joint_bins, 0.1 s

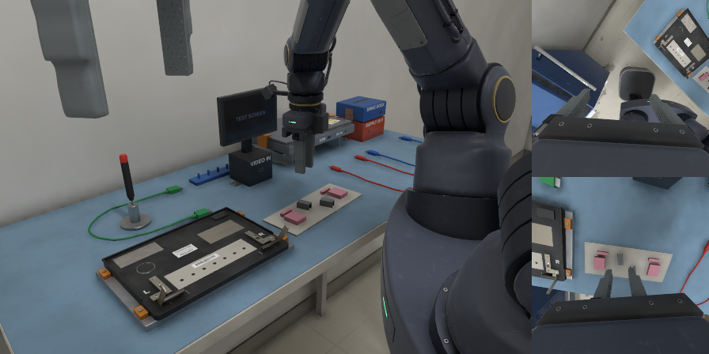R joints -48 54 -90 127 52 50 129, 330 -303 106, 0 0 -100, -31 -95 0, 29. L joints -8 0 5 89 -20 95 12, 366 256 391, 0 0 -100, 0 -100 0, 110. Torso joints 570. Base. Camera 230 501 435, 20 -89 -40, -98 -21 -2

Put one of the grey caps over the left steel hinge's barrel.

136 129 138 130 136 120 122 66 128 128 128 128 128 128 128 255 128 128 128 128
